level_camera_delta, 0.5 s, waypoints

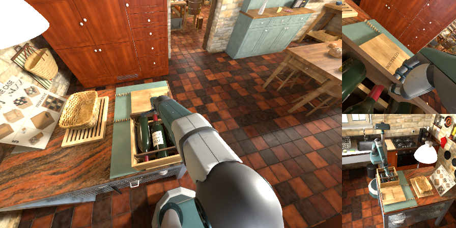R -96 548 406, -10 99 5, -26 -7 96, 7, tips 16 36 124, 21 59 125, 4 58 126. Base. Head 75 55. Camera 1642, 0 82 57, 100 0 0

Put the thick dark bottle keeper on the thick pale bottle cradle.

R501505500500500500493t500519493i499490496m500493497 B500500500 E499500
